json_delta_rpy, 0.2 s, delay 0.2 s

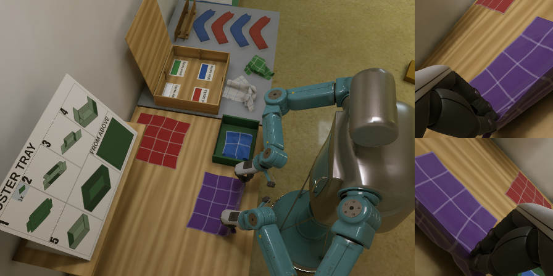R 423 85 89, -10 -1 -99, 99 3 -10, 0, tips 15 40 125, 21 49 125, 6 47 126. L 431 276 89, -11 1 -99, -99 6 11, 0, tips 13 -42 125, 21 -50 125, 5 -47 126. Base. Camera 437 618 1256, 13 -50 -85, -97 -25 0

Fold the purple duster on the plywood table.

{"right": {"position": {"x": 0.1, "y": -0.3, "z": 0.0}, "rotation": {"roll": 0.1, "pitch": 0.2, "yaw": 0.0}}, "base": {"forward": 18.6, "left": 0.0, "turn_left": 0.0}}
